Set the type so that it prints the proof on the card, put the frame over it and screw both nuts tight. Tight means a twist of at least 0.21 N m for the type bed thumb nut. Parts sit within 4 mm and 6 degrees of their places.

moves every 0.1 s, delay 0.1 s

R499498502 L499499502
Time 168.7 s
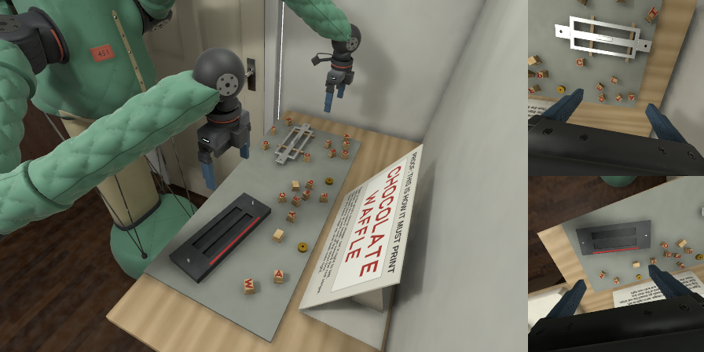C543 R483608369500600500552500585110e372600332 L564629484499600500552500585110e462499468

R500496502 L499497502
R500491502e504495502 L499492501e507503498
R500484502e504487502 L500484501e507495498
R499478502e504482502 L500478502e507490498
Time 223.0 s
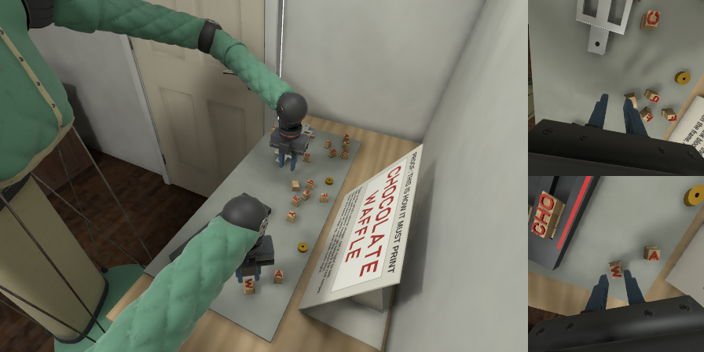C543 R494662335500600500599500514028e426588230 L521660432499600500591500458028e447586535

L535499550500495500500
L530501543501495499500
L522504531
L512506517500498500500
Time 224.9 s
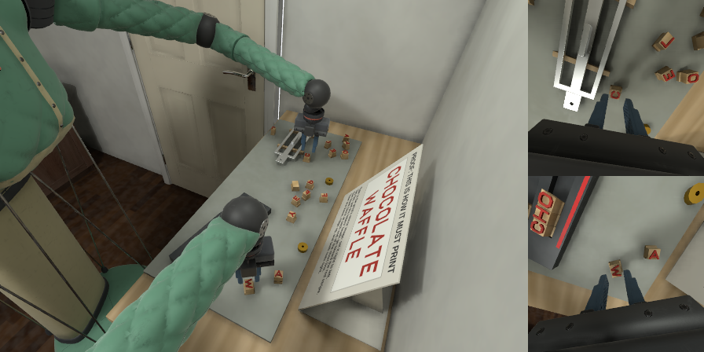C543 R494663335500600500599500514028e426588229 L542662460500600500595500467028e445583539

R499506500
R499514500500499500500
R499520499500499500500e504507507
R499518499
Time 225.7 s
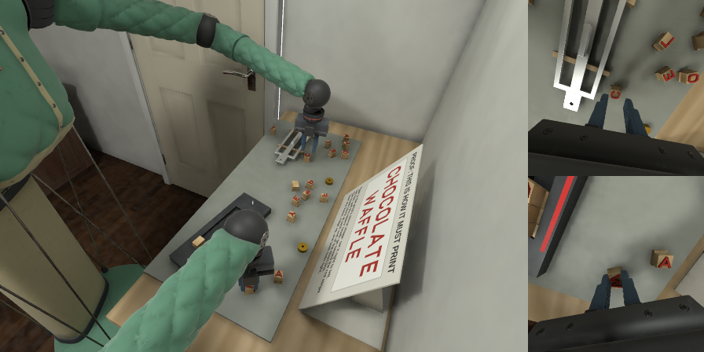C543 R494672335500600500599500516019e426591231 L542662460500600500595500467028e445583539

hold
R499499500500500500493
R499499500500500500504
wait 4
R499495499
R499490499
R499479500
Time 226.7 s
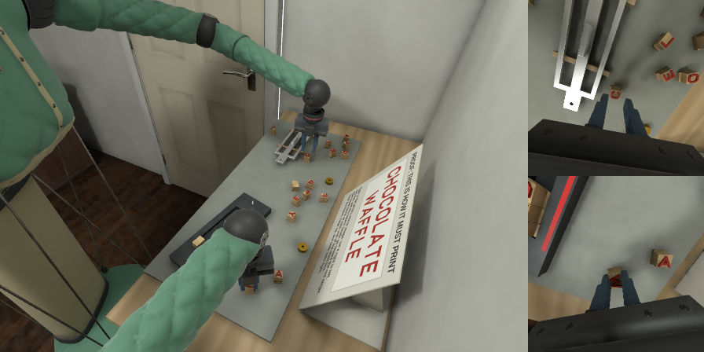C543 R494671335500600500599500516019e426591231 L542662460500600500595500467028e445583539

R498470502500501500500
R492470509500505499500
R484475517499511498500
R473486530498520497500
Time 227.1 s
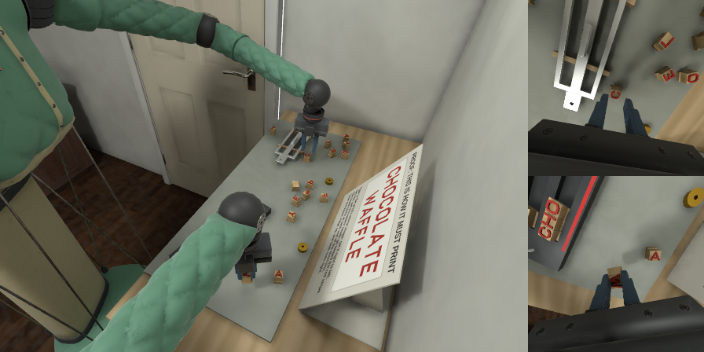C543 R491660337501600500599499510019e426587230 L542662460500600500595500467028e445583539

R463494542498528496500
R458498549498532494500
R456499551498533494500
R460500546499530494500
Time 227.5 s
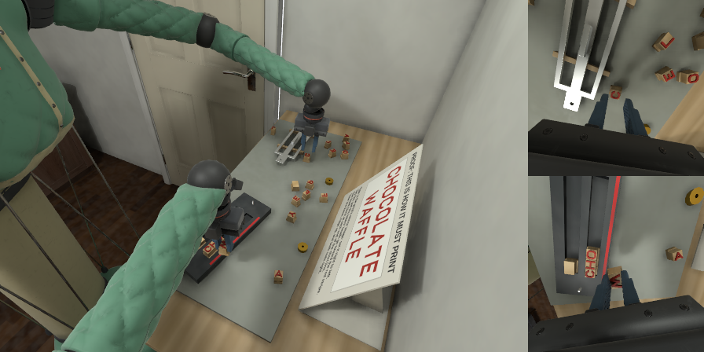C543 R478657353506600496597493475019e430596238 L542662460500600500595500467028e445583539

R464502540499526494500
R476504525500517496500
R487506513500509498500
R496504502500504499500
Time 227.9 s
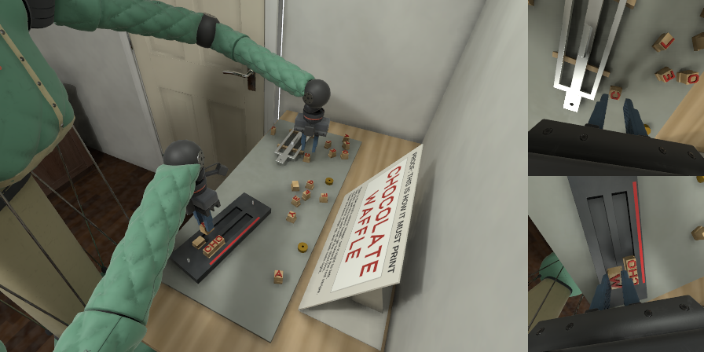C543 R464659370512599491579485441019e433610251 L542663461500600500594500467028e445583539

hold
hold
hold
R499502499
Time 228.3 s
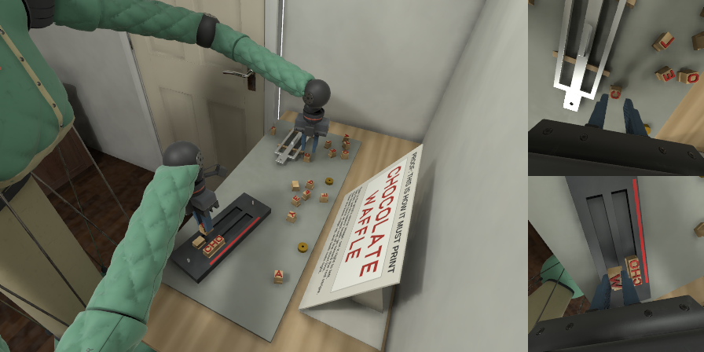C543 R463660371512599491578485439019e433611252 L543662460500600500595500467028e445583539

R499506499
R499510499
R499512499
R498511499501500500500
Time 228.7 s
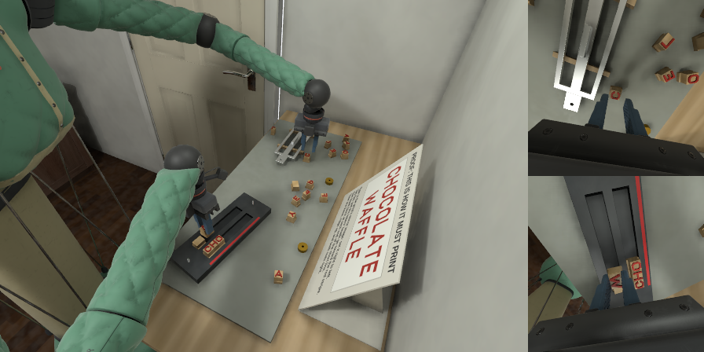C543 R463663371512599490578485439019e432612253 L542662461500600500595500467028e445583539

R499507499
R498503500
R496501501501500501500
R497501499503500505500
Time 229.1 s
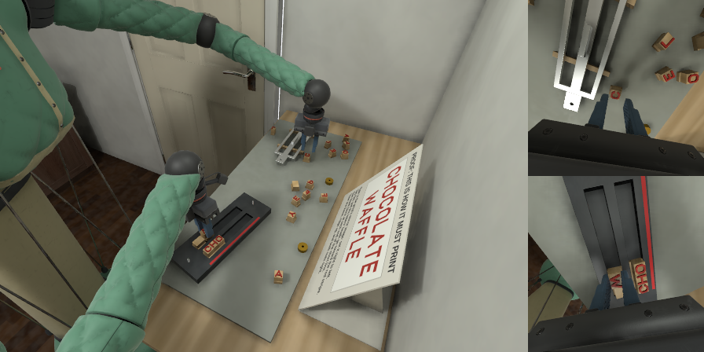C543 R463667371512599491578485439019e431614252 L542662460500600500595500467028e445583539

R498502498506500508500
R498504497507500508500
R498505497505500506500
hold
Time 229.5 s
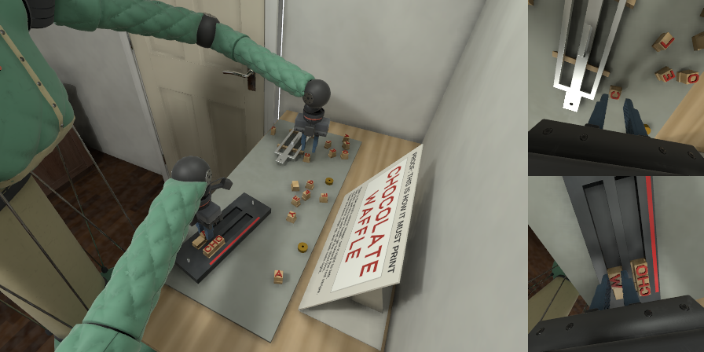C543 R463668370502600499579498438019e428614250 L543663460500600500595500467028e445583539

R499500499
hold
hold
L499502500
R499500499501500500500 L498506502
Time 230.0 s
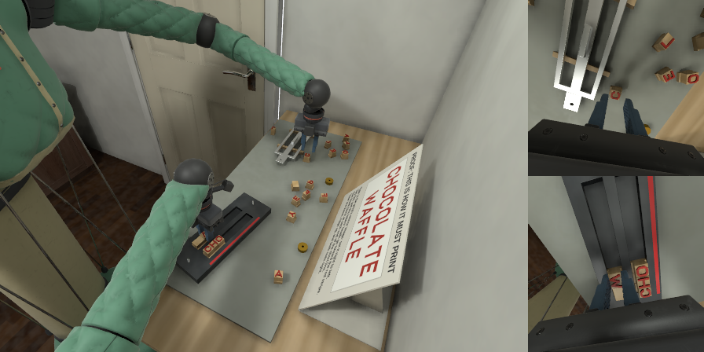C543 R463669370500600500579500438019e427614249 L542662461500600500595500467028e445583539

L498514502
L499520501
L499518500
R499500499500500500515 L499511500501500499485
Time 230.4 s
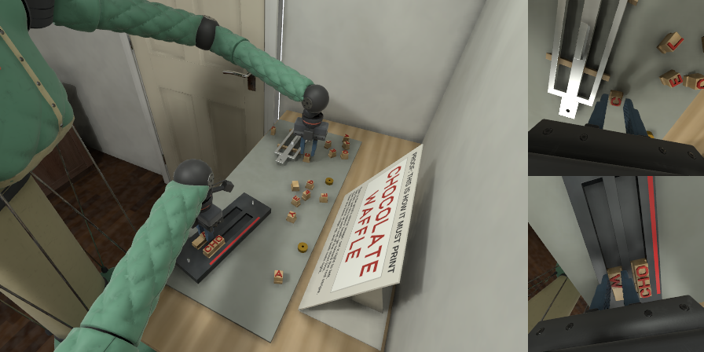C543 R463669370500600500579500438019e427614249 L542667461499600500595500467028e445586538

R499500499500500500509
hold
hold
hold
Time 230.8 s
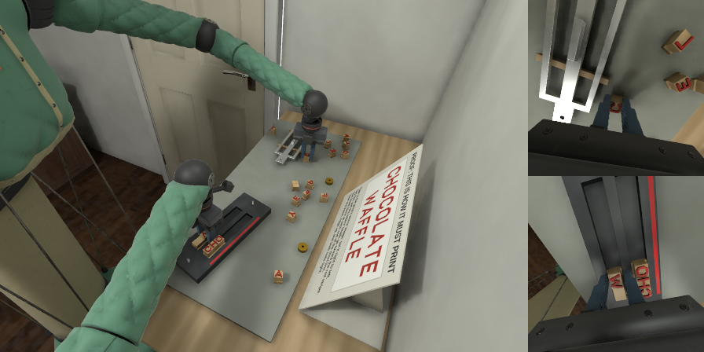C543 R463669370500600500579500438028e427614249 L542672462500600500595500467019e444587537

L499498499500500500493
L499498499500500500504
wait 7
R499495499 L499495499
R499490499 L499491499e506496496
R499482498500499500500 L499481499
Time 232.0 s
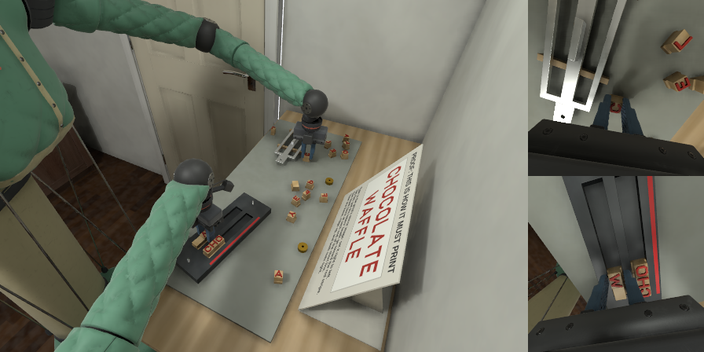C543 R463668370500600500579500438028e427614249 L542671461500600500595500467019e444587537

R500477496500497500500 L498472498
R505481487500489500500 L494470493500501500500
R511487476500478500500 L488473485500502501500
R518493464500467500500 L480482472501503502500
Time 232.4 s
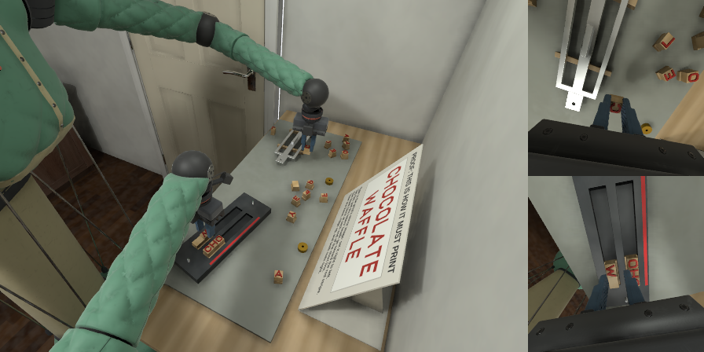C543 R464661368500600500583500445028e429609246 L542662460500600500594500467019e445583540

R522498455500459500500 L472492461501504502500
R524499451500455500500 L467497453501505502500
R524498451500455500500 L465498452501505502500e513508481
R523499453500456500500 L465499453501505502500e514508479
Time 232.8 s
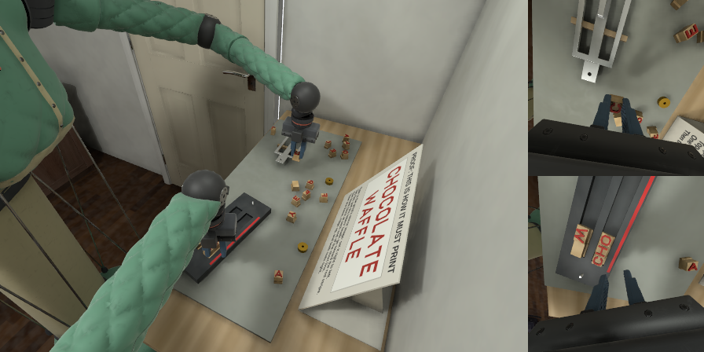C543 R474659347500600500600500507028e426594233 L529657443498600502592503460019e447584537

R523498454500455500500 L465499453501505502500e515510477
R522499454500455500500 L465499453501505502500
R522498454500456500500 L466498454501505502500
R522499456500458500500 L466498454501505502500
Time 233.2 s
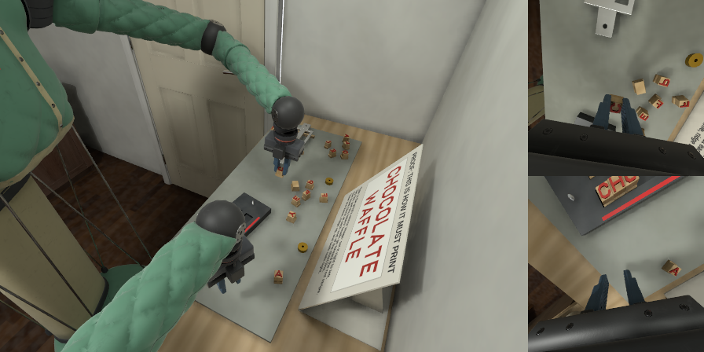C543 R484660327500600500574500567028e420581222 L514657423495600504589506454019e452587530

R521498458500460500500 L463499450501505502500
R518498464500465500500e497484493 L462499448501505502500
R512498476499477500500 L461499448501505503500
R506498489499489500500 L461498449501506503500e518512459
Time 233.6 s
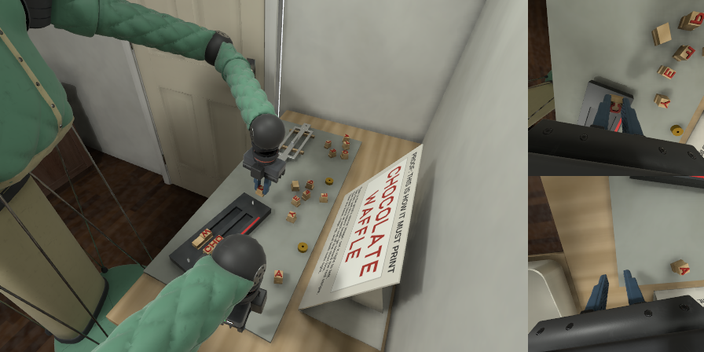C543 R493660310500600501529500596028e415572216 L499657401493600506585509448019e457592518

R501499498500496500500 L461499449501506503500e517513456
R499498502 L463499450500505502500e515513455
R498498502 L465500454500505502500
L471502463500504502500
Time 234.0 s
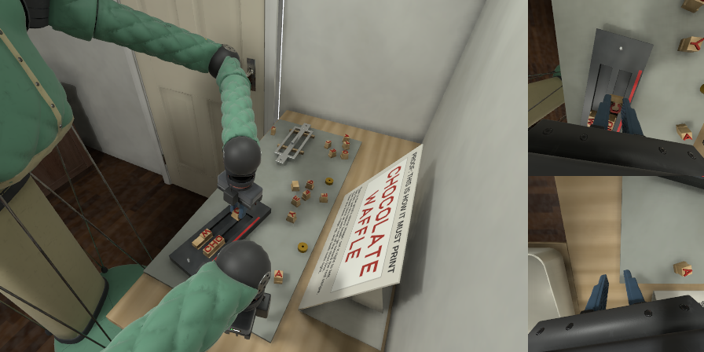C543 R494660309499600501523500597028e415571215 L483657379490599508580513441019e464598500

L480504476
L490505489500501501500
L497503498
hold
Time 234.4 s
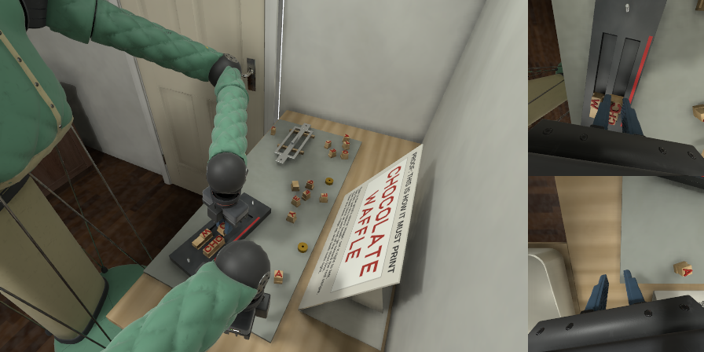C543 R494660308499600500523500597028e415571216 L476660369488599509577515438019e466602490

hold
hold
hold
hold
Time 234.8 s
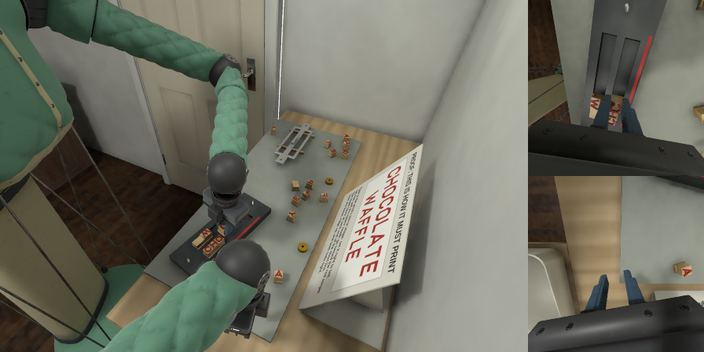C543 R494660309499600500523500597028e415571215 L476660370488599509577515438019e466602490

L499499502
R499498503 L499499503
hold
hold
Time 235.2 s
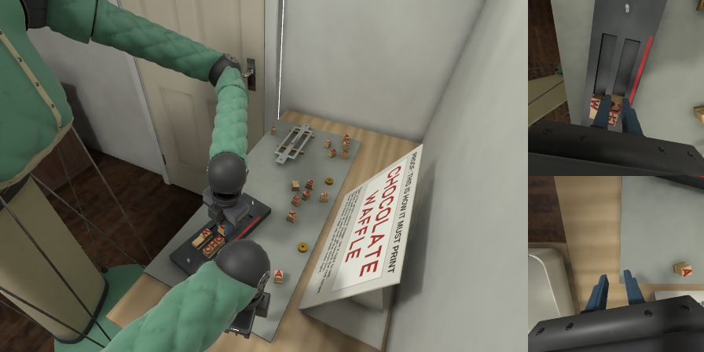C543 R494660309499600500523500597028e415571216 L476660370488599509577515438019e466602490

hold
L499502501
L500506502500500499500
L500510502
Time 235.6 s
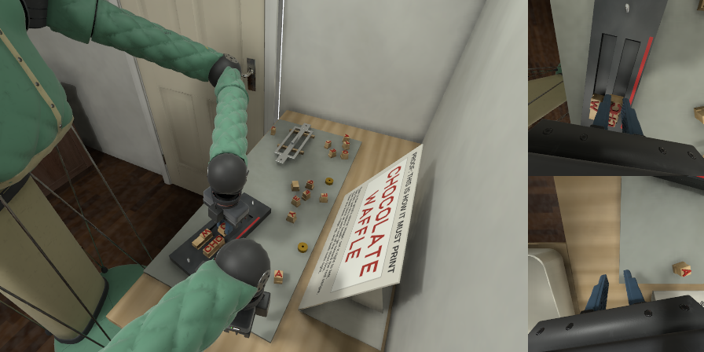C543 R494659309499600500523500597028e415571216 L476661370488599509577515438019e466602490

L499512501
L499510501
L499507500
L500503499
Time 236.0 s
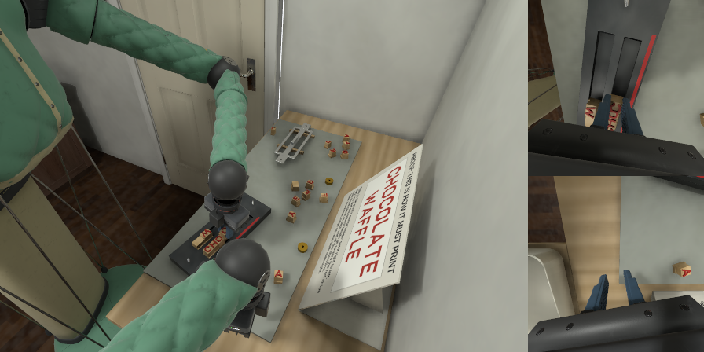C543 R494660309499600500523500597028e415571216 L476665370489599509577515438019e465604490

L501501499499500499500
L500501499496500496500
L498502500494500492500
L497504500493500491500
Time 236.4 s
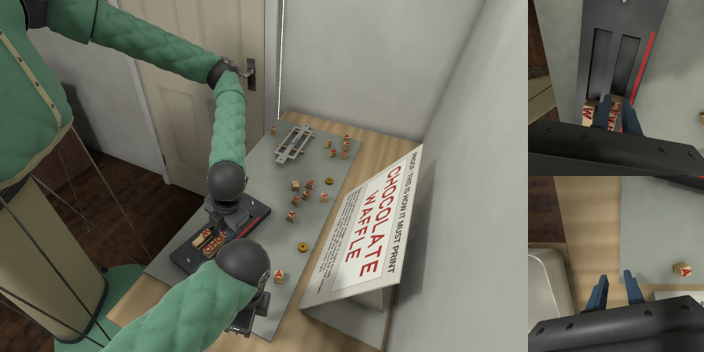C543 R494659309499600500523500597028e415571216 L477667370492600506578510438019e464605491

L497504501495500494500
L498502501
L499500500499500499500
hold
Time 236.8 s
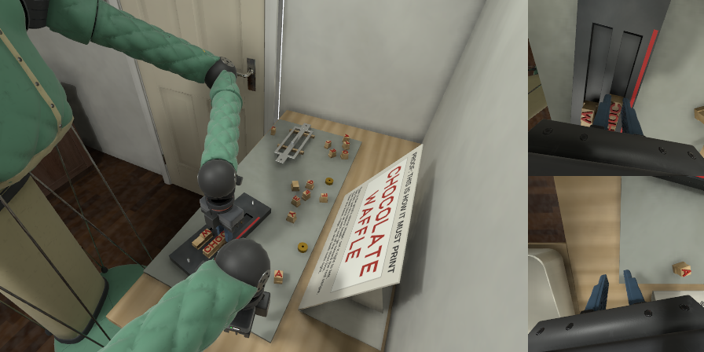C543 R494660309499600500523500597028e415571216 L476669369500600500578500438019e462606495

hold
L499499501500500500515
L499499501500500500509
hold
hold
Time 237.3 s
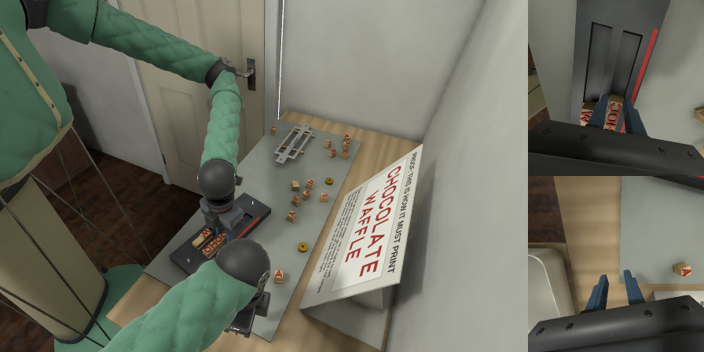C543 R494659309499600500523500597028e415571216 L476669369500600500578500438028e461606495

L499498501
L499494501
L499490502
L500482503
L503476505500499500500
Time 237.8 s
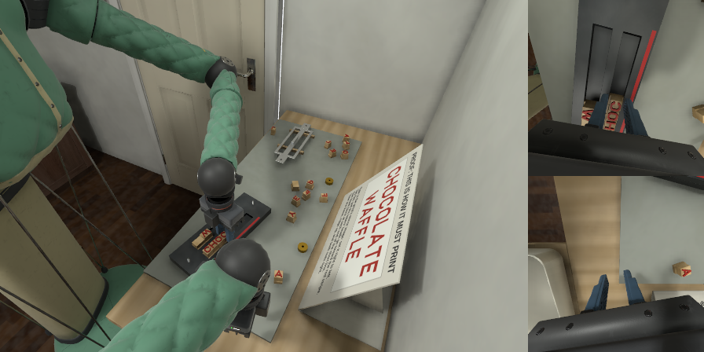C543 R494660309499600500523500597028e415571216 L476667370500600500578500438028e462606495

L513479513500497500500
L524489524500495500500
L535495536500492500500
L544497544500490500500
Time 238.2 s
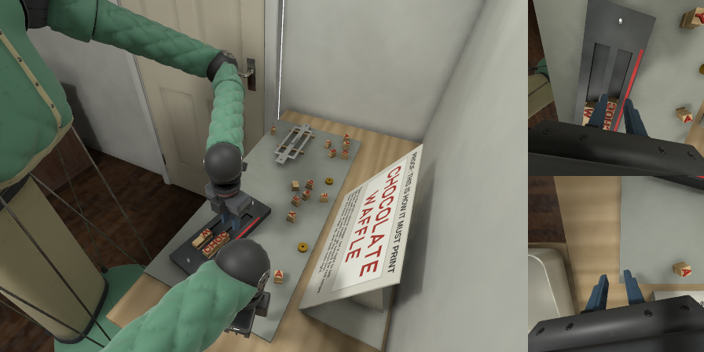C543 R494660309499600500523500597028e415571216 L482660375500600500581500441028e462601500

L547499547500489500500
L548499547500489500500
L549499548500489500500e495486521
L548498546500490499500
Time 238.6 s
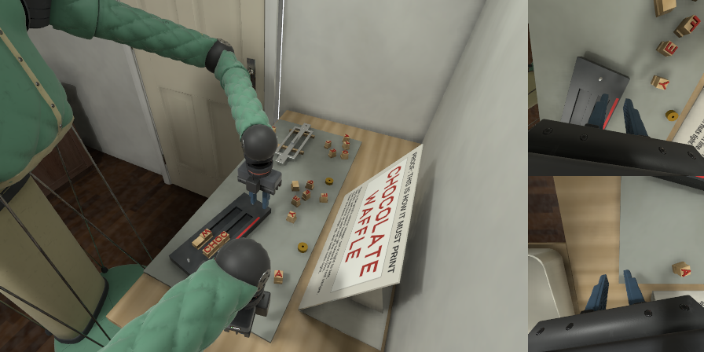C543 R494659309499600500523500597028e415571216 L502660394500600500589500455028e458596513

L549498548500489499500
L548499549500489500500
L548498548500490500500
L549499548500489499500
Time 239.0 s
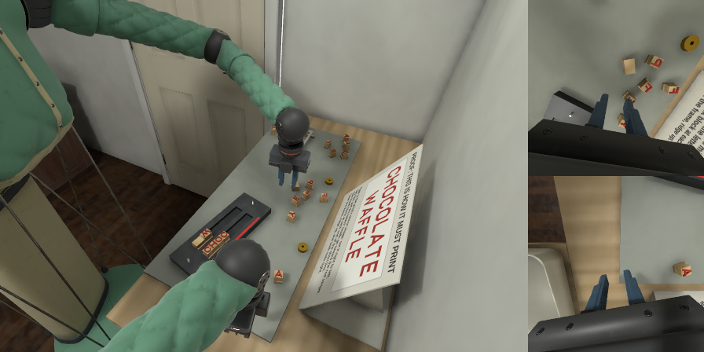C543 R494660309499600500523500597028e415571215 L523659414499600500595500469028e456591521

L547498546500489499500
L549498548501489499500
L549498548501489499500e509492493
L548499548500489499500e511493490
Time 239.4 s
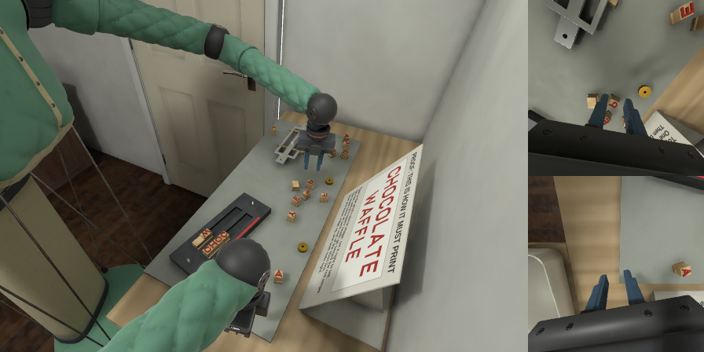C543 R494659309499600500523500597028e415571215 L542659432500600500599500483028e456588523

L548499548500490499500e513495486
L548499547500490499500e515496481
L544500543500490499500
L536502534500492499500
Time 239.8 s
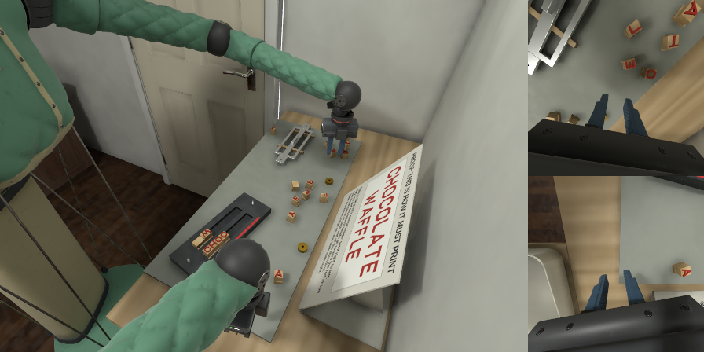C543 R494659309499600500523500597028e415571215 L567660455500600500600500501028e459584521

L523505523501495499500
L511506511501498499500
L503504504
L499500501
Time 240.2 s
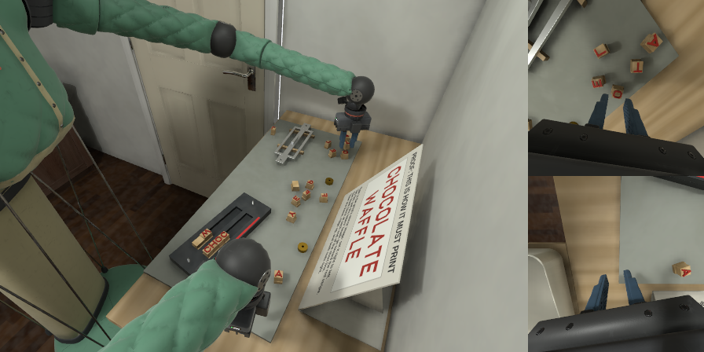C543 R494660309499600500523500597028e415571215 L578662465500600500600500509028e462584516

L498498500500500500500
hold
L499499500
hold
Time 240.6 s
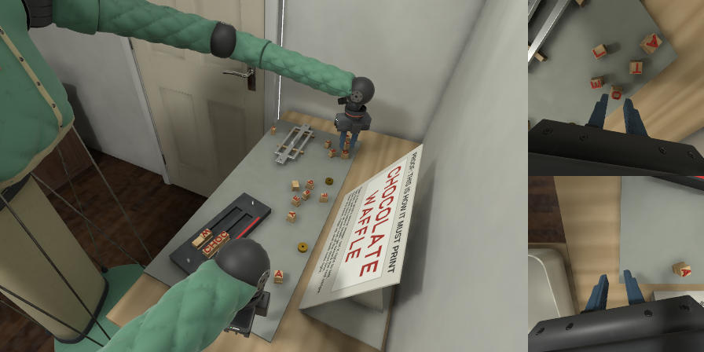C543 R494659309499600500523500597028e415571215 L578662465500600500600500509028e462584516

hold
hold
L499502502
L499507503500501500500
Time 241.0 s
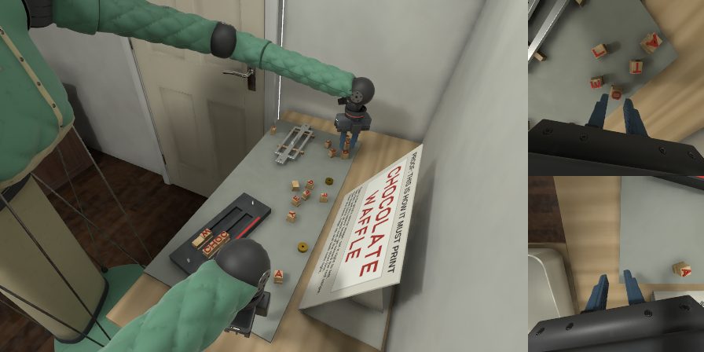C543 R494659309499600500523500597028e415571215 L578663465500600500600500509028e462584516

L499515503
L499519501
L499517501
L498510501500501500485
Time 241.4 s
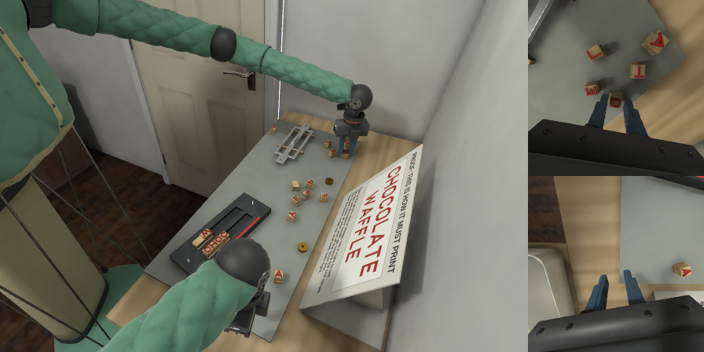C543 R494659309499600500523500597028e415571215 L578670466500600500600500508028e462587514

L498504501
L499500500500500499500
L499498500
hold
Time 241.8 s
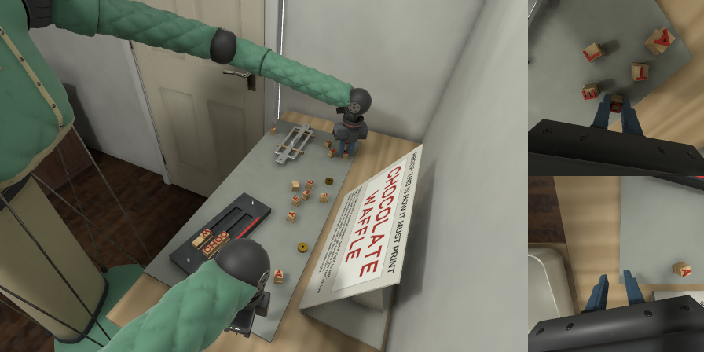C543 R494659309499600500523500597028e415571215 L578672466500600500600500508019e462588513

hold
L499498501500500500493
L499498501500500500504
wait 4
L499495501
L499490501
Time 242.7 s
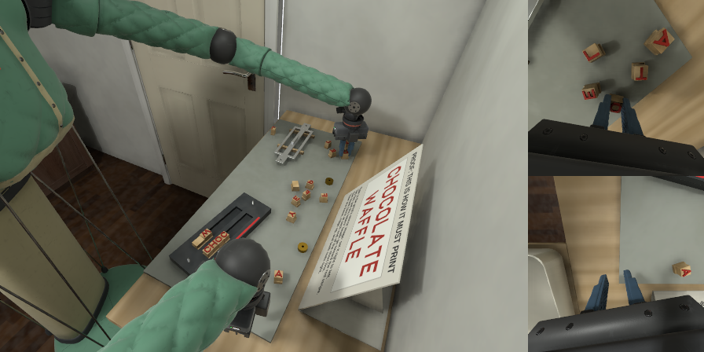C543 R494659309499600500523500597028e415571215 L578672466500600500600500508019e462588513

L499480500
L497471498e507489497
L491469493500502501500e505487500
L482474486500504501500
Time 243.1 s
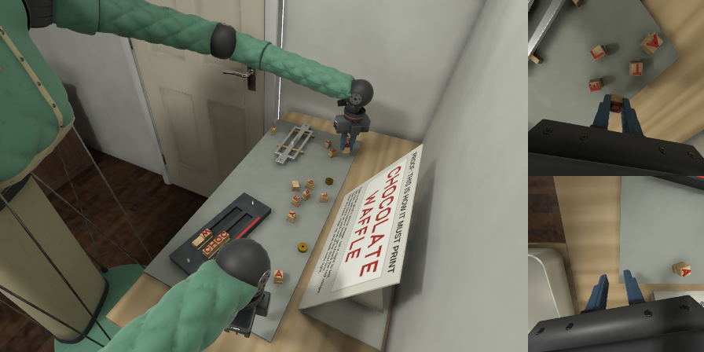C543 R494659309499600500523500597028e415571215 L578663465500600501600500507019e462585516

L470484474500506501500
L459493463501508502500
L452498456501510502500
L450499454501511503500
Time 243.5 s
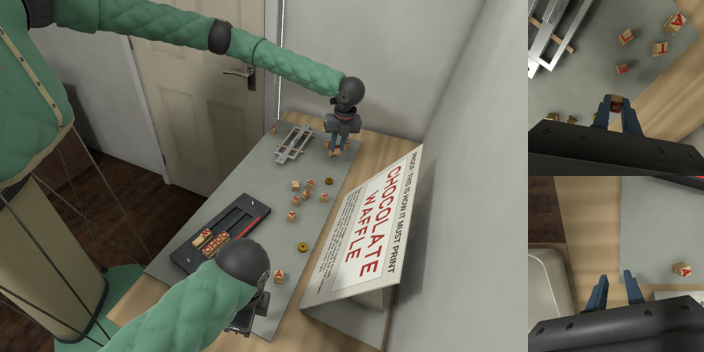C543 R494659309499600500523500597028e415571215 L566657455499600502600501499019e459583521

L449499453500511503500e501507494
L449500453500511503500
L449500453501511503500
L449500453501511503500
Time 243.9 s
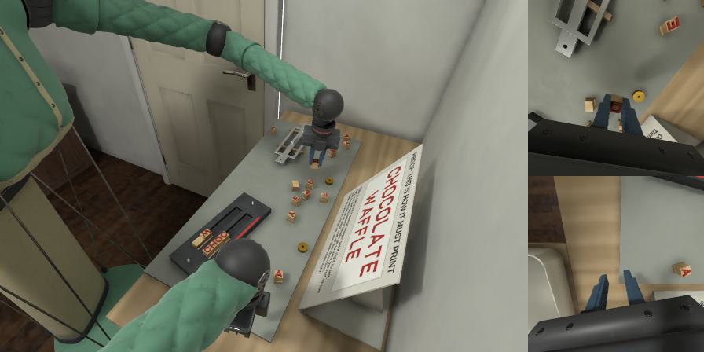C543 R494659309499600500523500597028e415571215 L542657432496600503598504481019e457586523

L449499453500511502500
L448499453500511503500
L448499454500511503500e510509478
L449499453500511503500
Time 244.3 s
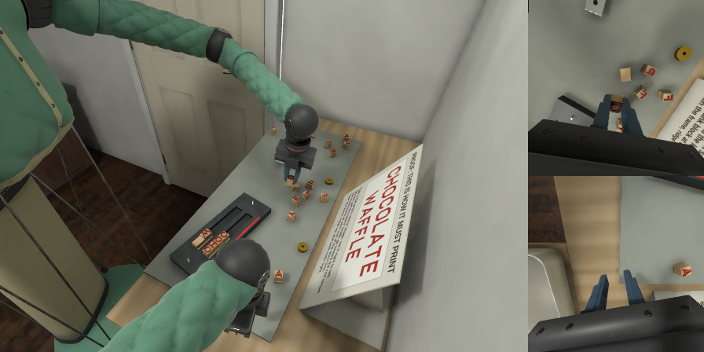C543 R494660309499600500523500597028e415571215 L521657413494600505593508465019e458590519

L449499453500511503500
L449499453500511503500
L449499454501511503500
L450498455500511503500
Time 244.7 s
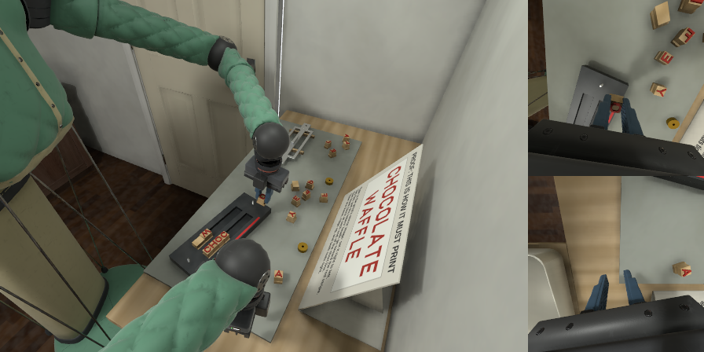C543 R494660309499600500523500597028e415571215 L499657392491599507586511451019e462594509

L453500459500509502500
L460501465500508502500
L474504477500506502500
L487506490
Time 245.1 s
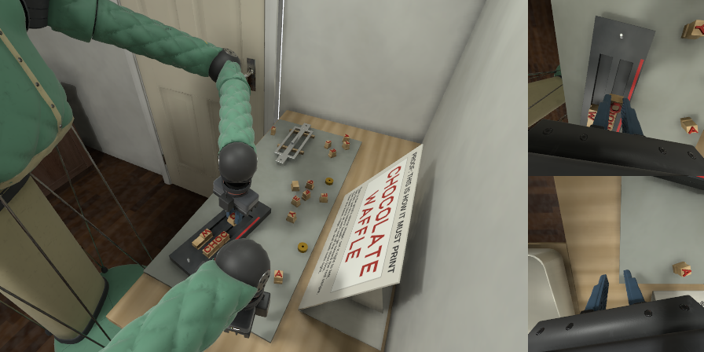C543 R494660309499600500523500597028e415571216 L481658375489599509578514439019e465600496

L494504497
L499500501
hold
hold
